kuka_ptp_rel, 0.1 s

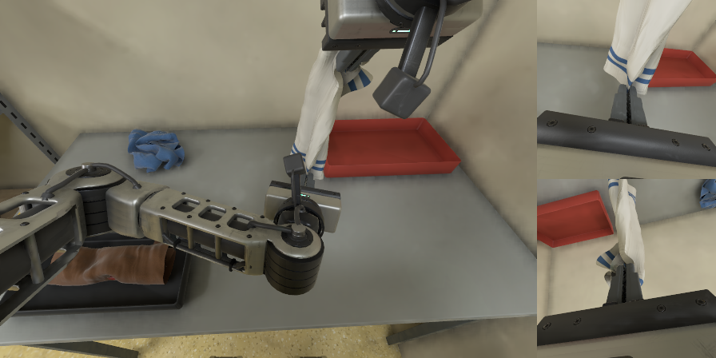R joints 129 40 -96 129 -100 82 -93, 421 -101 370, 71 5 -71, -7 100 0, 2. L joints 62 9 -98 118 -9 -98 -90, 412 -74 152, 90 -22 -38, -24 -97 0, 3. Torso joints 417. Base. Head 0 49. Camera 118 0 487, 66 0 -75, 0 -100 0

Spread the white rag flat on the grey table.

R: PTP_REL {A1 0.26, A2 0.77, A3 -0.06, A4 0.52, A5 0.10, A6 0.68, A7 0.21}
R: GRIP(0.0)
L: PTP_REL {A1 0.02, A2 -0.57, A3 -0.14, A4 -0.29, A5 0.03, A6 0.35, A7 -0.21}
L: GRIP(4.2)
SET_base({forward 0.0, left 0.0, turn_left 0.63})
